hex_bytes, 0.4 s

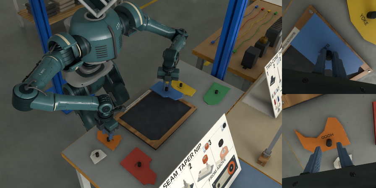R -139 1018 772, 0 100 1, 71 1 -71, 35. L 155 1001 1076, -1 100 -6, 99 0 -16, 15. Base. Camera 1072, 1 70 72, 100 -2 0

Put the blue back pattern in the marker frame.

800800800800800800AD573578691D80D7F081CFFF800800800
